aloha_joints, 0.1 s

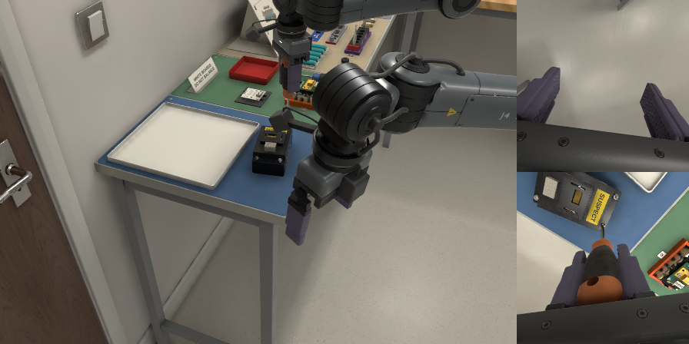R joints -2 5 2 96 52 -96 117, 390 -352 181, 0 0 -100, 15 -99 0, 34. L joints 12 -5 -12 90 30 -100 101, 500 145 250, 5 -14 -99, -89 -46 2, 94. Torso joints 768. Base. Camera 704 599 742, -18 -74 -64, -97 25 -1
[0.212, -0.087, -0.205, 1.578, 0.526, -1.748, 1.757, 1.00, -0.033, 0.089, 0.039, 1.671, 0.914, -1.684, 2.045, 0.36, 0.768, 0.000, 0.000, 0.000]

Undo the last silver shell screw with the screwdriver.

[0.212, -0.086, -0.205, 1.579, 0.526, -1.749, 1.758, 1.00, -0.037, 0.081, 0.049, 1.670, 0.898, -1.676, 2.017, 0.00, 0.767, 0.000, 0.000, 0.000]
